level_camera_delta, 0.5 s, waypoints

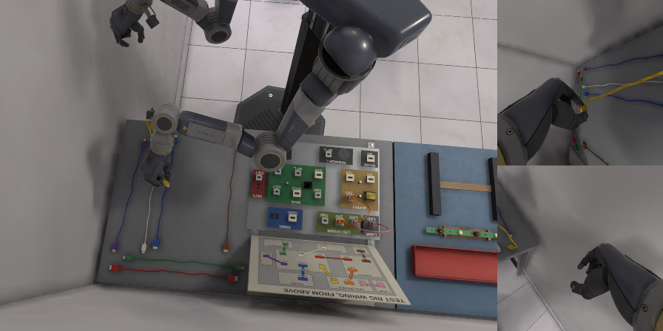R -363 977 649, 0 100 0, -94 0 -35, 17, tips 15 25 124, 15 69 125, 7 44 74, -10 40 66, -22 39 59. L -257 1051 212, 26 89 -36, 81 0 59, 3, tips 15 -34 124, 16 -58 126, 7 -45 63, -10 -43 56, -22 -42 51. Base. Camera 1206, 1 97 24, 100 -1 0

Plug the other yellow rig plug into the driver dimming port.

R500500500500500500501t500499500i500501500m500499500r500500500l500500500 L548519440500503500497t501491497i501509497m500501501r500501501l500500500 B500500500
